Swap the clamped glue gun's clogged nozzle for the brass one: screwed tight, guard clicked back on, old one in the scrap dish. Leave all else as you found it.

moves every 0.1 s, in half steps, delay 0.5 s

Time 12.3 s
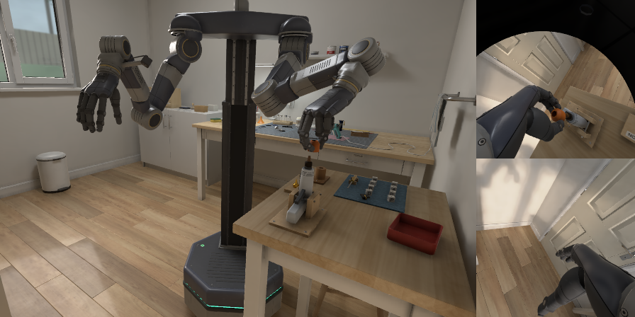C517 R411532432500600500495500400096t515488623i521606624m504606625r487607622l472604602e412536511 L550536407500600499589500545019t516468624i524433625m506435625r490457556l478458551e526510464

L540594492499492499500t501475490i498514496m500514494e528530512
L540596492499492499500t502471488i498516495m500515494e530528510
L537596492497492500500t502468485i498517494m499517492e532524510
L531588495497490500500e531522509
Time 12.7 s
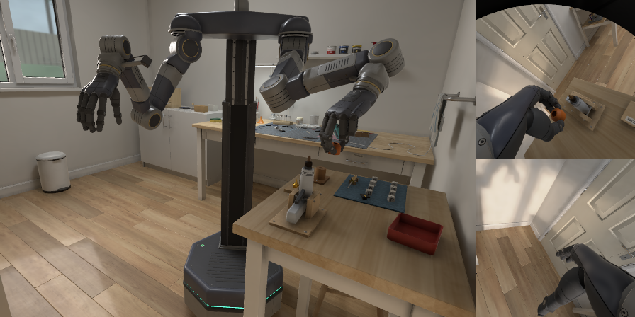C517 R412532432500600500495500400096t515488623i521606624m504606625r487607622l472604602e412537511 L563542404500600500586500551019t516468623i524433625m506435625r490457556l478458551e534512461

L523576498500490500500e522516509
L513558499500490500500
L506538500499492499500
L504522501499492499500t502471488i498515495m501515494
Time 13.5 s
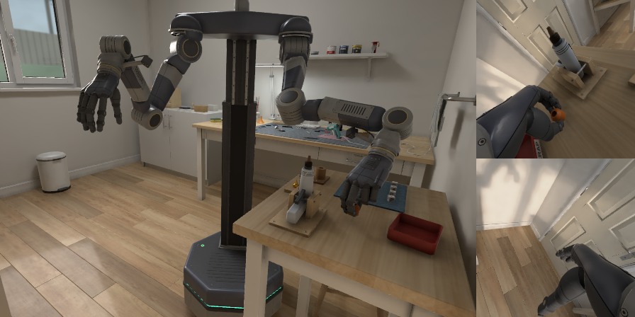C517 R412532432500600500495500400096t515488623i521606624m504606625r487607622l472604602e412537511 L576578400500600500578500562018t515467623i524434625m505435625r490457556l478458551e544521465

Lt502472488i498514496m499514494
Lt503469486i498515495m499516493
Lt501484495i499508498m500508497
Lt500501500i499500500m501500500
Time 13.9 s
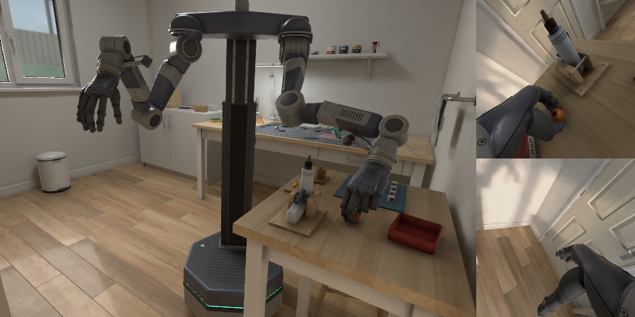C517 R412532432500600500495500400096t515488623i521606624m504606625r487607622l472604602e412536511 L576581400500600500576500565019t515468624i524434625m507435625r490457556l478458551e544522466

Lt500502500i500498500m501498500
Lt500502500i500497500m500497500
L503498503500502500500t500503500i500496500m500496500
L503492503500508500500t500507500i500494500m500495500r500501502l500501501
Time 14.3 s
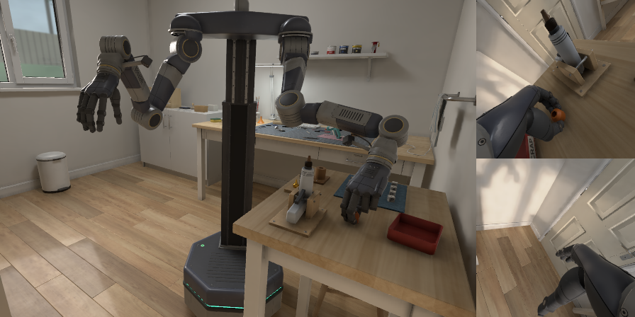C517 R412532432500600500495500400096t515488623i521606624m504606625r487607622l472604602e412536511 L576581400500600500576500565018t515468624i524434625m506435625r490457556l478458551e544522466

L501480501500518500500t500507500i500496500r500502506l501503503
L499466501500526500500i500500501r500501505l500501504
L500446503500528500500i500501500r500501503l500501503
L500424503500530500500r500500502l500499504
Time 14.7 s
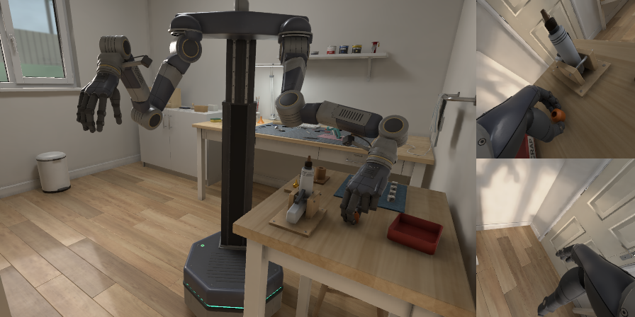C517 R412532432500600500495500400096t515488623i521606624m504606625r487607622l472604602e412537511 L576582400500600500576500565025t515471624i524431625m506432625r490457556l478458551e544522466

L501408501500532500500r500500502l501501504e513458470
L501396501499530501500r500500502l501501504e513452468
L500392503500530500500r500500502e515450469
L500394503501530501500r500500502
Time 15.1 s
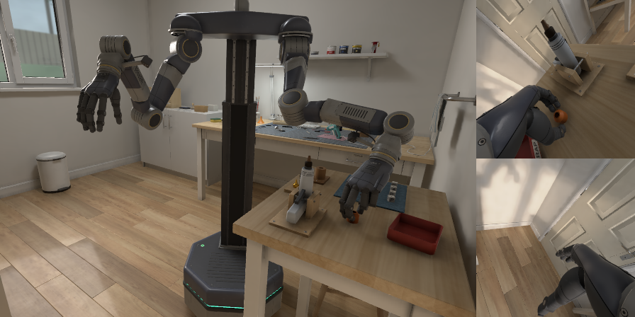C517 R412532432500600500495500400096t515488623i521606624m504606625r487607622l472604602e412536511 L576576400500600500585500553036t515478624i524427626m506428625r490459561l478460554e547519463

L499410501501528501500r500500502e506430466
L491434506500526500500e478406463
L479450507500524500500e464400471
L459466512500522500500e454422487
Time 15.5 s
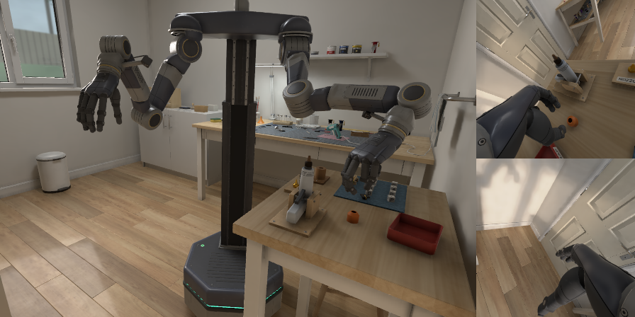C517 R412532432500600500495500400096t515488623i521606624m504606625r487607622l472604602e412536511 L576558400500600499594500535036t515478624i524428625m506428625r490459563l479461558e549512459

L439478520500518500500e436446500
L420488527487510501500e404456516
L409498533472502505500t500498500i500502500m500503500e382456531
L416508534465498507500t500496500i500504500m500504500e396462537
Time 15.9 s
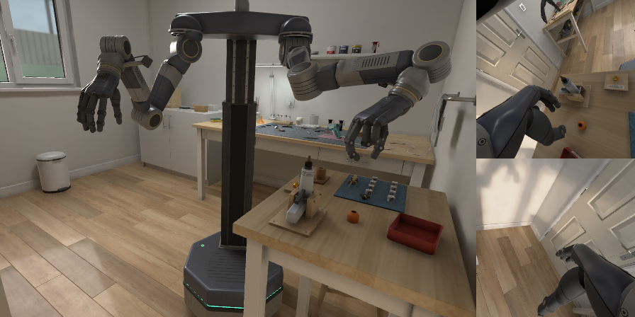C517 R412532432500600500495500400096t515488623i521606624m504606625r487607622l472604602e412537511 L575539401500600499599500514036t515478624i524428625m506428625r490460565l479461560e548497452

L433518529465498507500i500504500m500504500e422478537
L457536522463498508500t500494499i499503500m500503499l500500499e444502532
L479554515463498508500t500500501i500501500m500501500l500499500
L493554510465498507500t500493499i499504499m500504499l500500499e483546517
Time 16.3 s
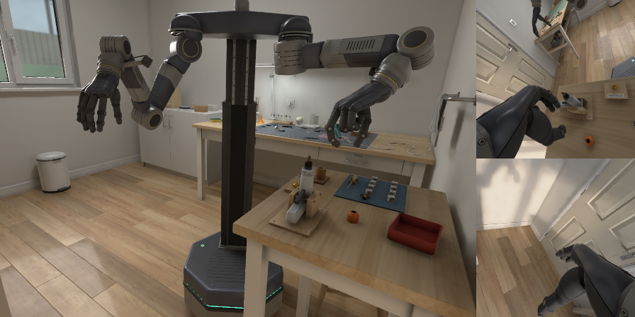C517 R412532432500600500495500400096t515488623i521606624m504606625r487607622l472604602e412537511 L560534404499600491600501501036t515478624i524428625m506428625r490459565l479461560e526480453

L501542507463496505500t500502501i500500501m500500501l500500501
L504530507462496507500
L501520507463496508500
L503510506477498505500t500501500m500499500e500524506
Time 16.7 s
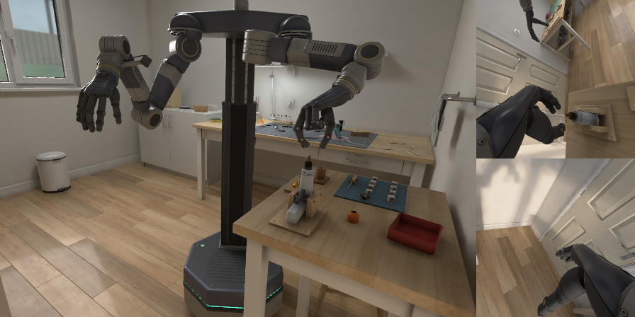C517 R411532432500600500495500400096t515488623i521606624m504606625r487607622l472604602e412537511 L546540409494593464600507501025t515473623i523432625m506433625r490459565l479461559e513480460

hold
L501500501
L501500501500500500500i500500499
Lt500497500i500506499m500504500
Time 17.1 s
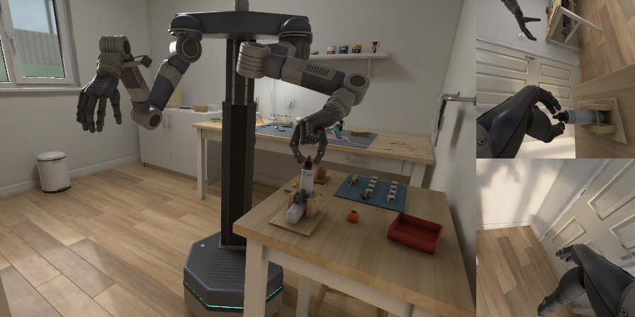C517 R411532432500600500495500400096t515488623i521606624m504606625r487607622l472604602e412536511 L546548409491579439599512501026t515474624i523432626m506433626r490459566l479461560e511488463

Lt500495500m500505500
Lm500506500e499512504
Lt500496500i500504500m500506500
Lt500496500i500504500m500506500
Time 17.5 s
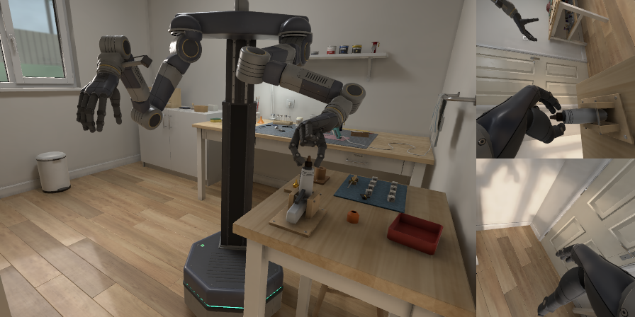C517 R411532432500600500495500400096t515488623i521606624m504606625r487607622l472604602e412536511 L546549409490575434599513501027t515474624i523432626m506432626r490459566l479461560e511490463

Lt500496500i500504500m500500499
Lt500499500i501500500m500502499
Lt501488496i499505498m499508497r500500499l500500498
Lt502477491i498511496m499514494r500500497l501500497
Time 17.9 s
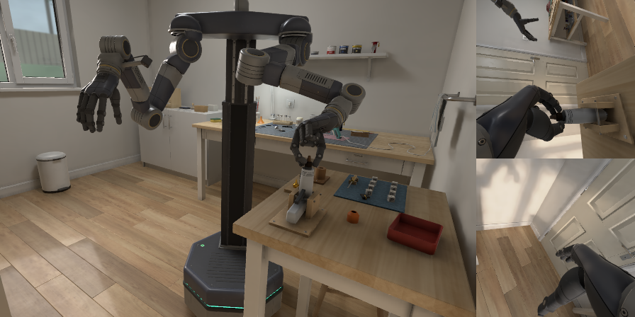C517 R411532432500600500495500400096t515488623i521606624m504606625r487607622l472604602e412537511 L546549409491575434599513501016t515469624i523438625m506438626r490459566l479461560e511491464

Lt502476490i498512496m499514494
L501500501500498500500t502476490i498512495m500513494r500500497l501499497
L499502501500484500500t502473488i497514494r500500497e480512520
L497502503500470500500t503470486i496516493m500512494l500500498e458522540
L497502503500462500500t503467483i496517493m499514493r500500497l500500498e451528553
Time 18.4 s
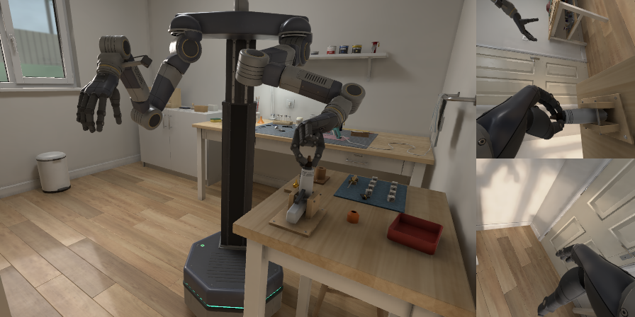C517 R411532432500600500495500400096t515488623i521606624m504606625r487607622l472604602e412536511 L546549409491575434599513501010t516466624i524441625m506441626r490459565l478461559e511491464

L496504501501460499500t505467483l500500498e451528562
L497502500501460499500r500499497l500499498e452526566
L496502499500460500500l500499498e455522569
L497502497500460500500
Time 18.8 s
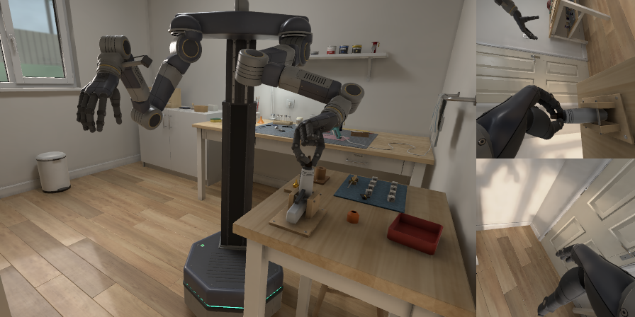C517 R412532432500600500495500400096t515488623i521606624m504606625r487607622l472604602e412536511 L546548409495574433599514509007t515465624i524442625m506444624r490459561l479460555e506493468

L499502496500460500500m500516492r499499499l500499499
L497502494500460500500
L499502493500460500500
L499504493500460500500t506469485i497514494m500517491r500499499l500500499e470458541
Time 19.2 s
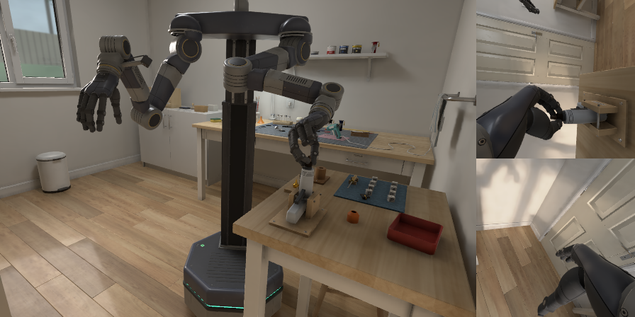C517 R411532432500600500495500400096t515488623i521606624m504606625r487607622l472604602e412537511 L545548410515575435592514536006t513464623i524443624m505443625r491459558l479460553e496498482

L500504494500458500500
L500504494501460499500
L500506494503462500500
L503506497501476501500
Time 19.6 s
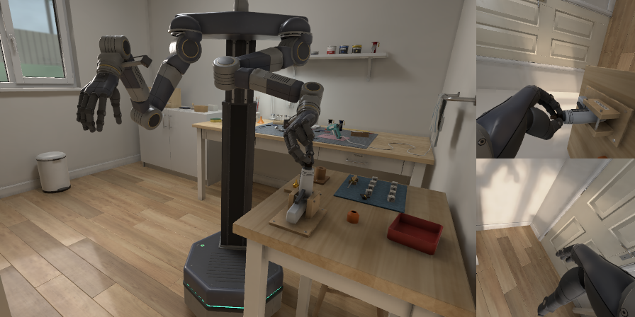C517 R411532432500600500495500400096t515488623i521606624m504606625r487607622l472604602e412537511 L545548410533575442578514561005t515463623i523444624m505442625r490458557l478458552e488493492

L503508500t503468484
L503508500501498499500
hold
hold
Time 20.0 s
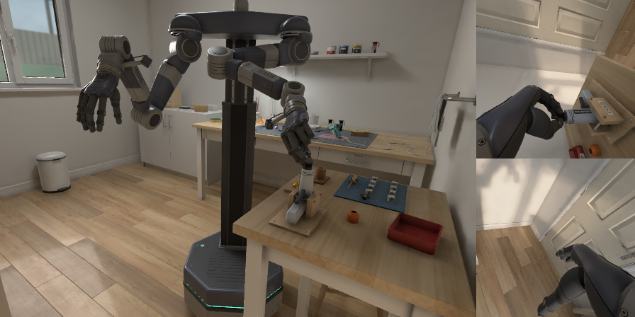C517 R411532432500600500495500400096t515488623i521606624m504606625r487607622l472604602e412536511 L545548409547574452559514579006t516464623i524444624m508442626r490457556l478459551e484486498

L506506497513502513500t502474488i497511495m497514492e513448448
L510504496524504524500t500489497i499504499m499505498
L511502495528504529500t500501500i500499500m501499500
L510502493526504530500t500502500i500498500m502497501
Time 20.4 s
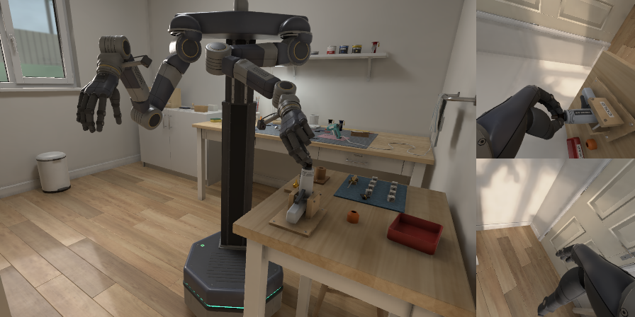C517 R411532432500600500495500400096t515488623i521606624m504606625r487607622l472604602e412536511 L544548409552574457550514585006t517464623i524444624m508442626r490457556l478459551e483483501

L509504494526502530500t499502499i500498499m501495501
L507504499528502529500t499502500i500497500m502493502
L507504499526504530500t498503500i500494500m501489502r500502503l500501501e572446436
L507504499525502529500t498504500m500488503r500502506l501502505e556476448
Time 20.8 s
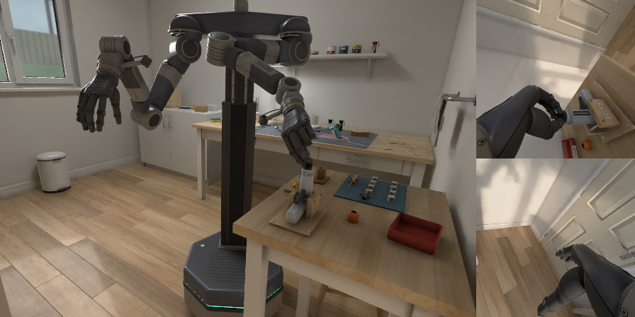C517 R411532432500600500495500400096t515488623i521606624m504606625r487607622l472604602e412537510 L545548409542583464551511586007t517465624i524443625m506443625r490457556l478459551e488468487

L507498499517500517500t498502500i499498501m499494501r500502506l501501504e513526479
Lm499501500r500500502l500500504e472566508
Lr500500502l500501504e464582518
Lr500500502l501501504e471586519
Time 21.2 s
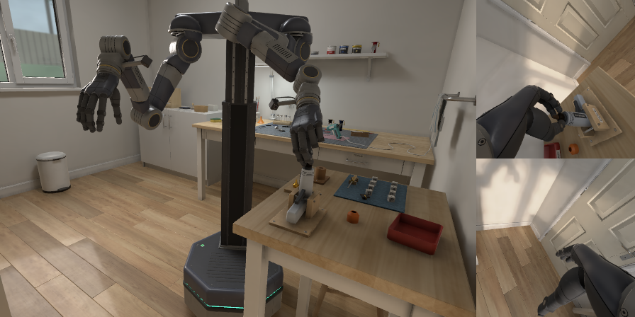C517 R411532432500600500495500400096t515488623i521606624m504606625r487607622l472604602e412537511 L545547408522596481550505586014t517469624i524439625m507441624r490457556l478459551e502454472

Re499500499 Lm500501500e477590519
Li500499500r500500502e483590522
Lr500500502l500500501e491588522
Lr500500502e502594523
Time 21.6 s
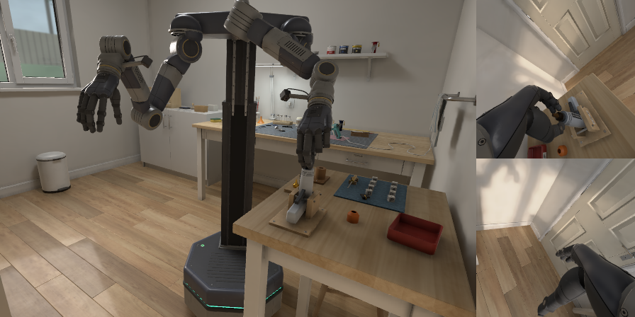C517 R412532432500600500495500400096t515488623i521606624m504606625r487607622l472604602e412536511 L546548408512599491551502586023t515472624i524436626m507433626r490459562l478460556e499465472

Le510594524
Le517590523
Le524586522
Le531582520
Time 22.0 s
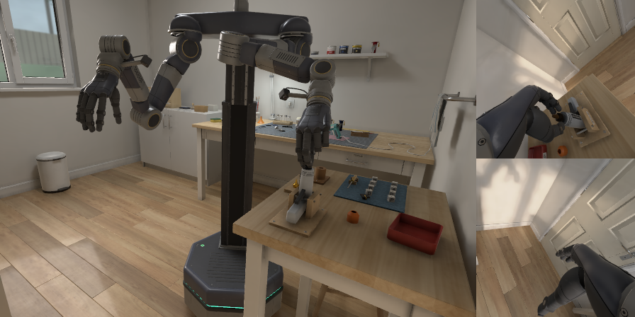C517 R411532432500600500495500400096t515488623i521606624m504606625r487607622l472604602e412536511 L545548408512599491550502586022t515472624i523436626m507435626r490460564l479461559e495479476

Le539578520
Le545574520
Le549570519
Le553566518
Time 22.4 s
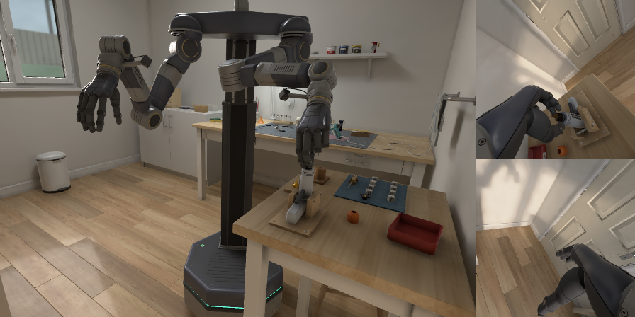C517 R411532432500600500495500400096t515488623i521606624m504606625r487607622l472604602e412537511 L545548408512599491551502586022t515472624i523435626m507435626r490460566l479461560e498504483

Le556558515
Le558552514
L503500500503500506500t500496501i500506500m500506500e557540504
L504500499512500516500e540508475
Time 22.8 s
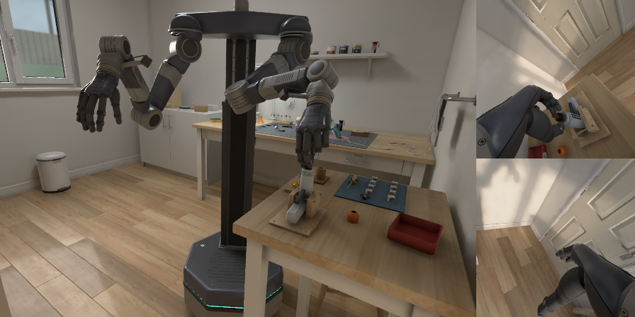C517 R411532432500600500495500400096t515488623i521606624m504606625r487607622l472604602e412536511 L545548408512599491551502586022t515472624i523435626m507435626r490460566l479461560e507520488

L507498499518500521500t500495500i500506500m500506500
L504496499511500514500t500494500i500506500m500501500
L501498501503496506500t500497499i500503499m499502499
L501498504500482500500t501488496i499506497m499506497r500500498l500500498
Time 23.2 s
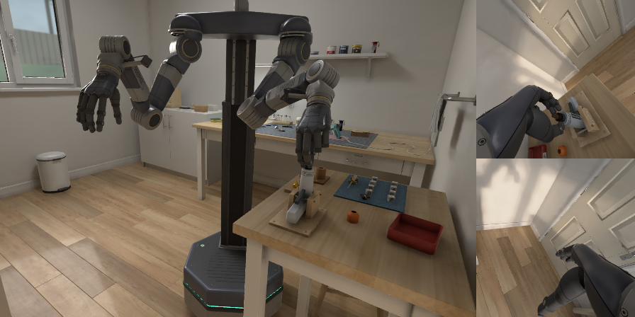C517 R411532432500600500495500400096t515488623i521606624m504606625r487607622l472604602e412537511 L545548408512599491551502586022t515472624i523435626m507435626r490460566l479461560e517530490

L503498503499464499500t502481493i498508496m499509496r500500497l501500497
L501498501500440500500i498509497r500500497
L501498501500422500500i498509497m500509496r500500497l501499497e463504545
L501498501499410499500r500500497
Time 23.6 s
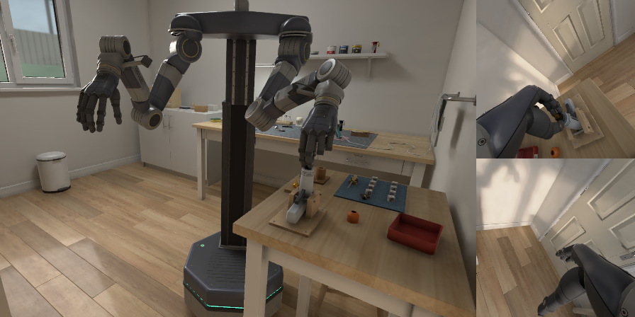C517 R411532432500600500495500400096t515488623i521606624m504606625r487607622l472604602e412536511 L545548408500600500550500587013t515468625i524441626m507440626r490460566l479461560e522529485

L501498501500404500500r500500497l500500498
L503498500500402500500t503482494i498510496r500500497l500500498
L504498501500406500500t503479492i498511495m499510495l500500498
L503498503499424499500t503477491i497512496m499511495r500499497l500499498e470470492
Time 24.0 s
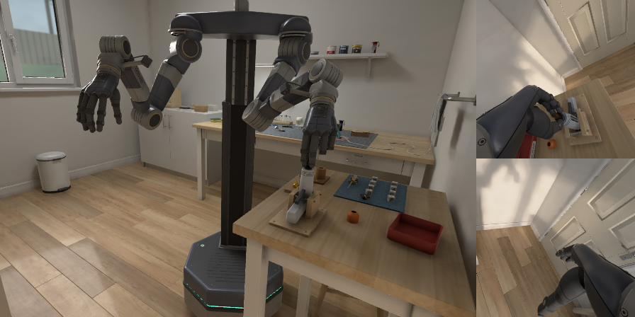C517 R411532432500600500495500400096t515488623i521606624m504606625r487607622l472604602e412536511 L545548408500600501525499597009t515466624i524442625m506441625r490460563l479461557e519531490

L504498501499448499500i497512496l500499498
L504496501500474500500t503481493i498510497m500509496
Lt503483494i498509497m500508497r499499499l500499499
L506498503500498500500t503482493l500499499
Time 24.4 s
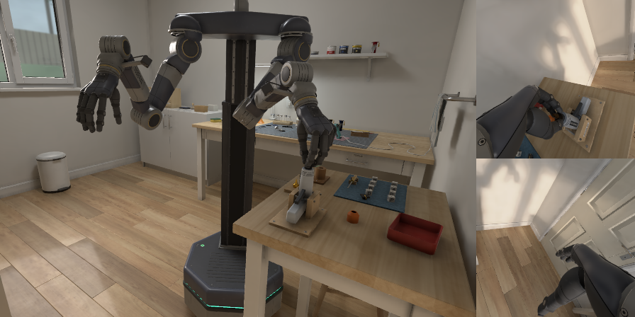C517 R411532432500600500495500400096t515488623i521606624m504606625r487607622l472604602e412537511 L545548408500600501449499586009t515466624i524442625m506441625r490460559l479460554e508528498

Lt503481493m500509496r500499499
L503498503t503478492i498511496r500498499
L503498503500508500500t502485495i498507497m500506497r500499500
L503498503500526500500t500497499i499502499m499502499r500501500
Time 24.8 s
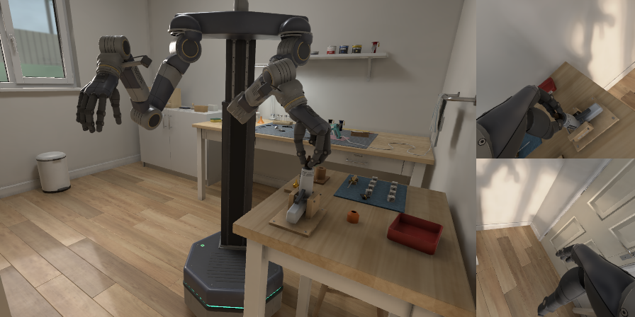C517 R411532432500600500495500400096t515488623i521606624m504606625r487607622l472604602e412536511 L545548408500600500424500565009t514466624i524443626m506442625r490459557l478459552e506525496

L503498503500550500500t500501500i500499500m499499500
L503500503501576501500t499502500i500498500m500497500
L501500501501592501500t499503500i500497500m500496500
L501500501500598500500t499505500i500495500m500495500r500500501l500501501
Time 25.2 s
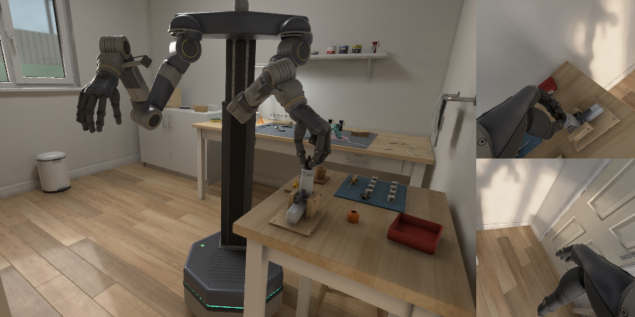C517 R411532432500600500495500400096t515488623i521606624m504606625r487607622l472604602e412536511 L545548408500600500424500565009t515466624i524442626m507442625r490458556l478458551e506525496

L501498501499598501500t500503500i500496500m500496500r500501504l501502503e536506462
L503498503499592501500t500501500l501502505
L503500503499584501500r500501506
L501500501500578500500r500500505
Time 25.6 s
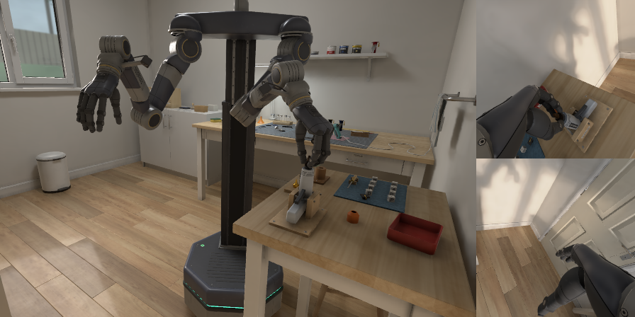C517 R411532432500600500495500400096t515488623i521606624m504606625r487607622l472604602e412536511 L545548408500600501459499591014t515468624i524439626m506440625r490459556l478458551e511530497

L501498501500576500500r500500504l500500502e533480443
L501498501500576503500
L501498501500578503500t501494500i500507500m500505500r500500502l500500503
L503500503500584500500
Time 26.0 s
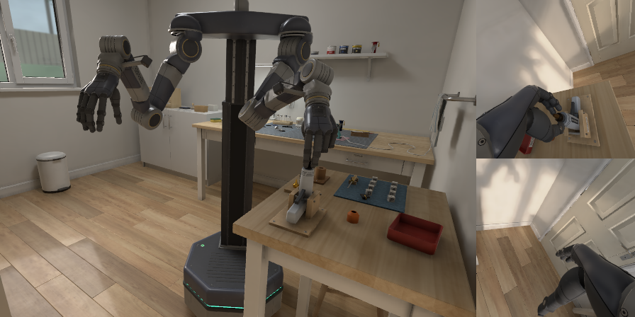C517 R411532432500600500495500400096t515488623i521606624m504606625r487607622l472604602e412536511 L546548408501600500528500596022t514472624i524435626m506435625r490460560l479461555e520530488

L507500502499580499500t500495500i500507499m500505500e529460444
L506498500500558500500t500501500i499507500m500505500e478426443
L501498501500540500500t500495498i499506498m500503498e450404448
L499500504500530500500t501485495i497511496m500507496r500500497l500500498e460416464
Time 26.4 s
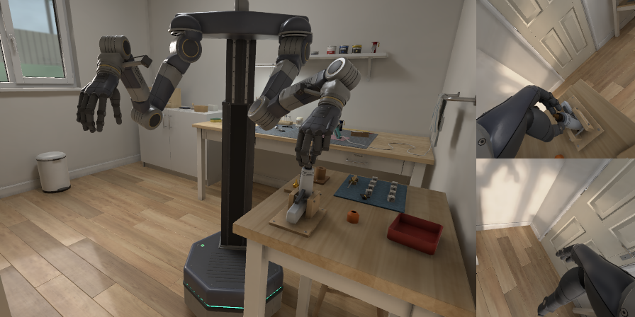C517 R411532432500600500495500400096t515488623i521606624m504606625r487607622l472604602e412536511 L545548408500600500577500564021t514471624i524435626m506435625r490460565l478461557e528526476

L500500506500500500500t502476491i497513494m500509495l501500497e470454487
L501498504500466500500t503478492i498511496m500507497r500500497e469486508
L501498504500438500500t503484494i498508497m500505498r500500497l501499498
L500498503500420500500t504482494i497509497m499507497r500500497l501499498
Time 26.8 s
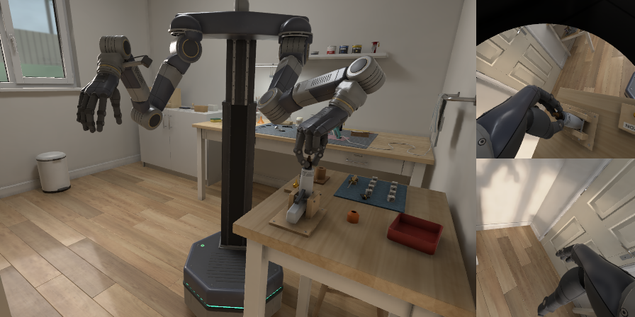C517 R411532432500600500495500400096t515488623i521606624m504606625r487607622l472604602e412536511 L546548408500600500598500518012t515468625i525440627m506441626r490460566l478461559e526512465

L500498503501416499500t505480492i497511496m499508496r500500497l500500498e439500543
L500498503501420499500t505478491i497513495m499509496r500500497l500500498
L499498501500422500500l500500498e443496550
L499498501499424499500r499499498l500499498
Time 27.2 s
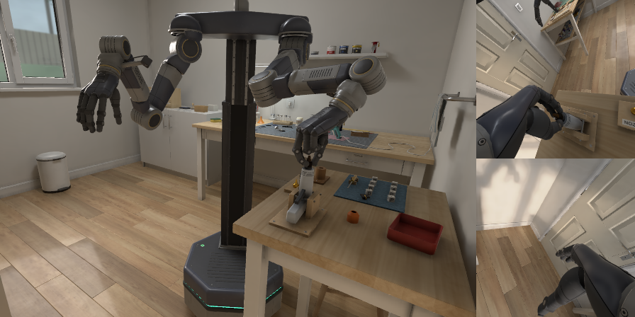C517 R412532432500600500495500400096t515488623i521606624m504606625r487607622l472604602e412537511 L546548408500600500596500527009t513465624i525442626m506441625r490460563l479461556e519507465

L500498500499422499500l500499498e444490557
L500498500500418500500
L500498500500414500500r500499499l500499499e450478560
L501498501501410499500
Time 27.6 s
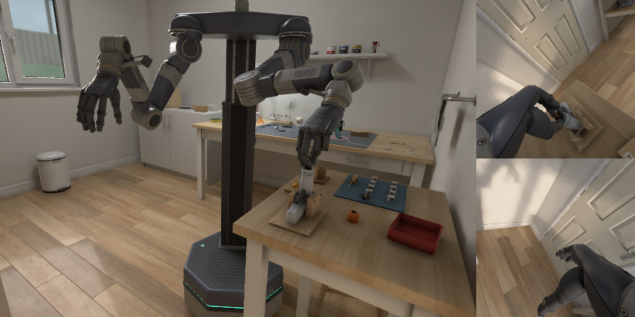C517 R411532432500600500495500400096t515488623i521606624m504606625r487607622l472604602e412536511 L546548408500600500563500578008t514465624i524441626m505441624r491460559l479460554e506506475

L501498501499412499500
L503498500499416499500r500499499
L503498500499424499500
L503498500499436499500
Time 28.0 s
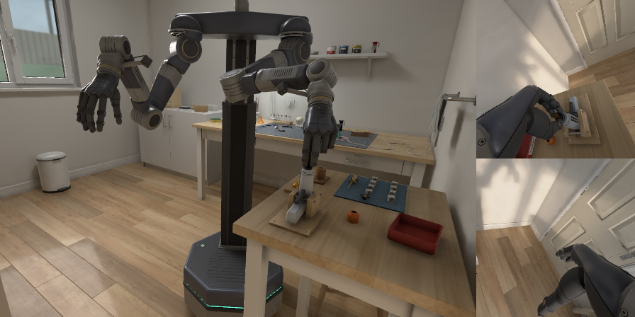C517 R411532432500600500495500400096t515488623i521606624m504606625r487607622l472604602e412536511 L546548408500600501507500600008t514465624i524441626m505442624r490459557l478459552e494503488

L503498500500458500500t502486495i498509497m500505498
L503498500501500501500t501496499i500502499m500501499e499490493
L504500501501538501500t500501500i500499500m500499500e500496494
L503500503500562500500t500502500i500497500m500497500
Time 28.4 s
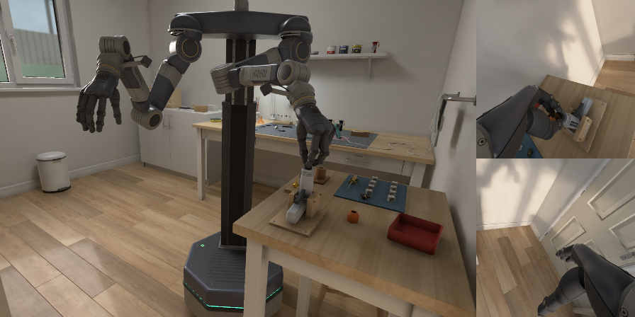C517 R411532432500600500495500400096t515488623i521606624m504606625r487607622l472604602e412536511 L545548409500600500446500584008t515465623i524441626m505442624r490458556l478458551e489498495

L501498501500574500500t500503500i500497500m500496501
L503498500499582501500t500503500i500497500m500496501
L503500500499592501500m500498500
L501498501499594501500i499497500m500498500r500501504l500502502
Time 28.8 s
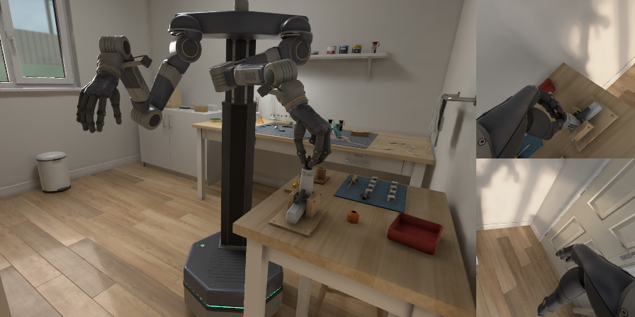C517 R411532432500600500495500400096t515488623i521606624m504606625r487607622l472604602e412536511 L545548408500600501433499575010t515466624i524440626m505442624r490458556l478458551e488498495

L503498503500590500500t500501500i499498499m501498500l501503503
L503500503500584500500i500499499r500503504l501502505e556514437
L500500503499580501500r500501505
L500498503499580501500i500501500l500501503
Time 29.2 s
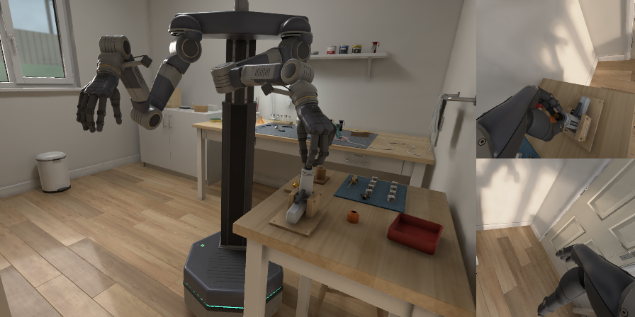C517 R411532432500600500495500400096t515488623i521606624m504606625r487607622l472604602e412536511 L545548408500600501484499599017t515469624i524436626m505438625r490458556l478458551e493502489

L503500503501580501500r500499503l500500502e562502446
L503500503501584501500r500500502l500500502
L503498503500592500500r500500502e567496451
L503500503500596500500l500500502
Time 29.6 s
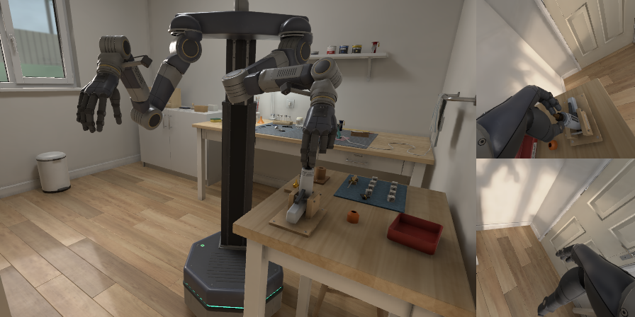C517 R411532432500600500495500400096t515488623i521606624m504606625r487607622l472604602e412536511 L546548408501600500548500588020t515470624i524435625m506436625r490460561l479461555e505506476

L503500503501592501500e545452451
L503500503501586501500t500497500i500505500m500504500e523414449
L500496500499574501500e519420462
L499496501499556501500t500497500i500505500m500504500e517450478
